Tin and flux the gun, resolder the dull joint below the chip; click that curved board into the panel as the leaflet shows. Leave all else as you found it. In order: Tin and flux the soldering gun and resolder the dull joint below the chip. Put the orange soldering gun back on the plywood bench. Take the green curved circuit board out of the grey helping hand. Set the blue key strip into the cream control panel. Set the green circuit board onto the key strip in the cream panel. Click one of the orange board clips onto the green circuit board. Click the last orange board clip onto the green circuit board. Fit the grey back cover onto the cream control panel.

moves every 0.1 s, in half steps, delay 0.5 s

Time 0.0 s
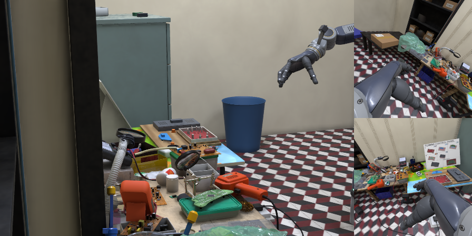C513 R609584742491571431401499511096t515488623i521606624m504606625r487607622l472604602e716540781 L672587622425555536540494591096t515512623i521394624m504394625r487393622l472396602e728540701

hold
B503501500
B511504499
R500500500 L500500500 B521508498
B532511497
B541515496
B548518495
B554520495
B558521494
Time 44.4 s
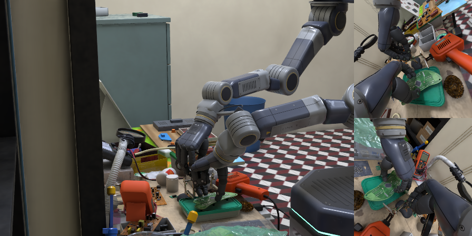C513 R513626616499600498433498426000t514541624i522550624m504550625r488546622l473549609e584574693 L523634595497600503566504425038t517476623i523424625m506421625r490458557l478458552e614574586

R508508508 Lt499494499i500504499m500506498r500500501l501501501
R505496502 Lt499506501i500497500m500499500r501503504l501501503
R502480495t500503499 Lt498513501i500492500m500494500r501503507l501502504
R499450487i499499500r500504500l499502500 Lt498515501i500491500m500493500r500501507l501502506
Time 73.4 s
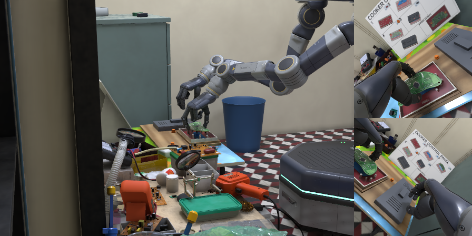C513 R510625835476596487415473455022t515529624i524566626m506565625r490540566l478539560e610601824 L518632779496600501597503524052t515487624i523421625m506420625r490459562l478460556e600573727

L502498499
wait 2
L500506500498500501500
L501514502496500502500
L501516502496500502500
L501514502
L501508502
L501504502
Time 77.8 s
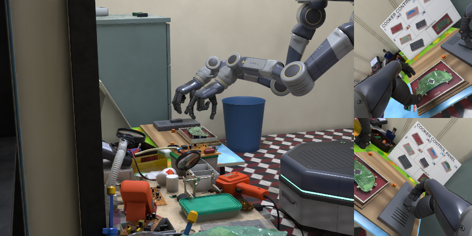C513 R505628822482598492409481462015t515532624i524562625m506561625r490540567l479539560e609600821 L526619771490599499597510520057t515490624i523417625m506417625r490459566l479461559e604578712

L570484421497506508500e600534449
R499498498500500500500 L569486423496506506500e606530457
L566488427498506505500e607524466
R503498501 L564484428499506507500e605506456
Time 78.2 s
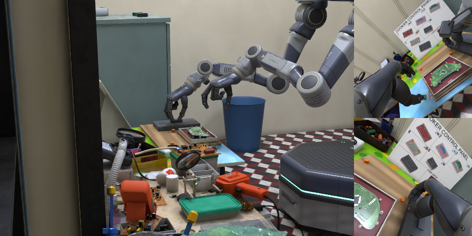C513 R497631804493600497403492475015t515532624i524562625m506561625r490540567l479539560e601596813 L540607754481598499597519513057t515490624i523417625m506417625r490459566l479461559e620587693

L563484426499506507500e599476432
L562488429498506505500e595458427
L552492444499506503500
L536494462
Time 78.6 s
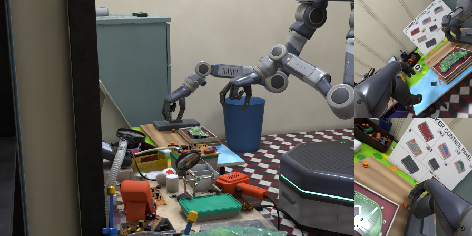C513 R496631802493600498403493476015t515532624i524562625m506561625r490540567l479539560e601595813 L553604739476597499597524509057t515490624i523417625m506417625r490459566l479461559e637592686

L518498481500502500500
hold
hold
hold
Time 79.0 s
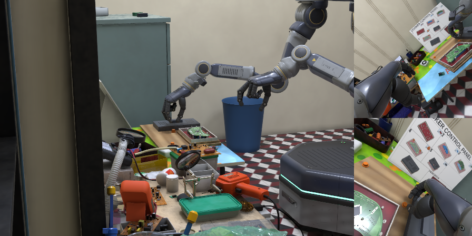C513 R496631802493600498403493476015t515532624i524562625m506561625r490540567l479539560e601596813 L568601722469595499595531504057t515490624i523417625m506417625r490459566l479461559e664587671

hold
hold
hold
L501500502
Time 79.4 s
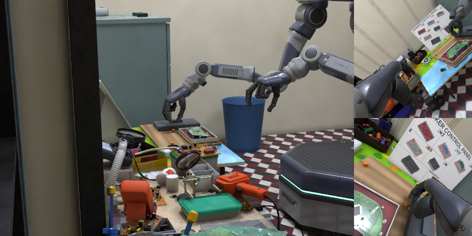C513 R496631802493600498403493476015t515532624i524562625m506561625r490540567l479539560e601596813 L571600719469595500595531503057t515490624i523417625m506417625r490459566l479461559e668585669

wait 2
R499522498 L502500499
R498544496
R499544498
R500530500
R501516502
hold
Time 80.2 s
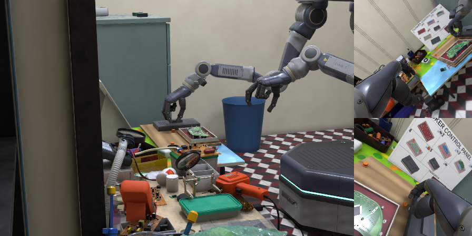C513 R496633801493600498403493476015t515532624i524562625m506561625r490540567l479539560e601596813 L572600719469595500595531503057t515490624i523417625m506417625r490459566l479461559e668585669

hold
hold
Rt500503500i500496500m500496500
hold
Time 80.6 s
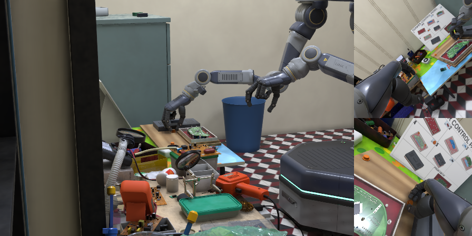C513 R496640801493600498403493476015t515532624i524562625m506561625r490540567l479539560e601596813 L572601719469595500595531503057t515490624i523417625m506417625r490459566l479461559e668585669

Rt500503500i500495500m500496500
Rt500499500i500495500m500501500
Ri500495500
Ri500495500
Rt500505499i499498499m500497499r500500499
Rt501513497i499496498m500494498r500500497l500500498
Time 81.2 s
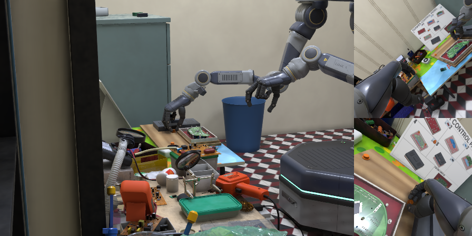C513 R496640801493600498403493476010t515534624i524558625m506558625r490540567l479539560e601596813 L572601719469595500595531503057t515490624i523417625m506417625r490459566l479461559e668585669

Rt501513496i499496497m500494498
Rt501513495i499494497m500493497r500500497l500500497
R500492500t501515495i498493497m500491496r500500497
R500482500t501515494m499490495r500500497l501500498
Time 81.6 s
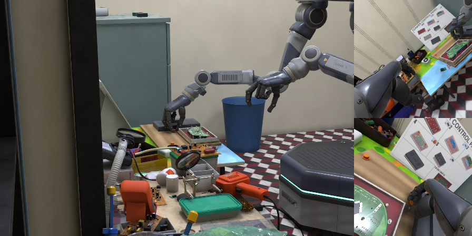C513 R496640801493600498403493476009t515532624i524554626m506560625r490540567l479539560e601596813 L572601719469595500595531503057t515490624i523417625m506417625r490459566l479461559e668585669

R503466497t501516494r500500497l501501498
R506450493m500489495r500500497l500500498
R518454477i498493497l500500498
R537474446500500504500t500516494m500489495r500501497l500500498
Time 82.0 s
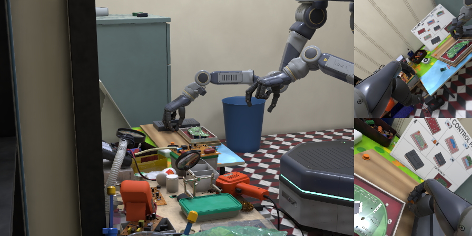C513 R496640801493600498403493476004t516537623i524552624m506559625r490540563l479539557e601596813 L572601719469595500595531503057t515490624i523417625m506417625r490459566l479461559e668585669

R552492424498500505500t500518493i498492497m499488495l500501498
R558498418498500505500t501520492m499487494
R559500417498500505500t501522491i498491496m499486493r499501499l500501499
R559500417498500505500t501523490i498490496m499485493l500501499
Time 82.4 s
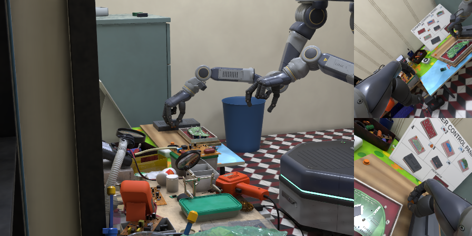C513 R497632800493600498403493477003t516537623i523552624m506558625r490540559l479540554e602596812 L572601719469595500595531503057t515490624i523417625m506417625r490459566l479461559e668585669

R558500418498500505500r499501499
R558500418499500507500i499491496r500502499
R544502437m498485492
R521508469
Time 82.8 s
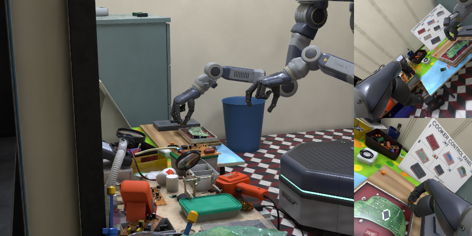C513 R508630784489599497403489477003t516537623i523552624m507558625r491541557l479541552e613601810 L572601719469595500595531503057t515490624i523417625m506417625r490459566l479461559e668585669

R506510493i498494497
Rt500518492i498493497m499483491
Rt500513495i498494498m499483491
Rt502511496i499496499m499489495
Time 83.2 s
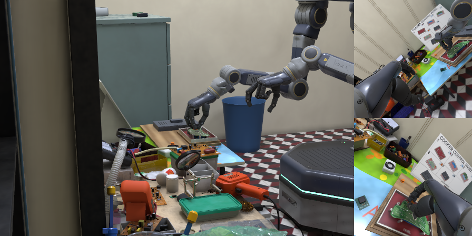C513 R521630766484599496404484477002t516537623i523551624m507558625r490543556l478542551e621603810 L572601719469595500595531503057t515490624i523417625m506417625r490459566l479461559e668585669

Rt502512496
Rt502506498i500499499m502493496
hold
hold
